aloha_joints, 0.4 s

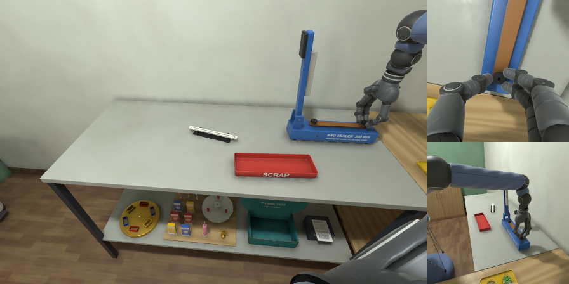R joints 3 110 -20 85 -75 21 104, 496 -929 101, 1 0 -100, 94 -35 1, 18, tips 0 -22 177, 15 20 178, -15 18 178. Torso joints 564. Camera 130 -45 588, 69 -32 -65, -42 -91 -1
[0.055, 1.916, -0.350, 1.480, -1.302, 0.362, 1.823, 0.12, 0.000, -0.022, 0.177, 0.015, 0.020, 0.178, -0.015, 0.018, 0.178, 0.564]

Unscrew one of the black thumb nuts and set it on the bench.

[0.011, 1.956, -0.370, 1.486, -1.238, 0.409, 1.405, 0.01, 0.000, -0.013, 0.175, 0.015, 0.015, 0.177, -0.015, 0.016, 0.177, 0.564]
